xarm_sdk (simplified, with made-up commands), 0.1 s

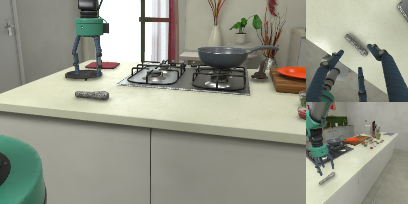R 274 779 112, 0 0 -100, 56 83 0, 90. Camera 232 -411 366, 22 93 -30, 97 -23 1
arm.set_servo_cartesian([273.6, 778.9, 112.3, -179.8, 0.0, 146.3])
arm.set_gripper_position(598)

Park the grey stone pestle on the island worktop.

finish()
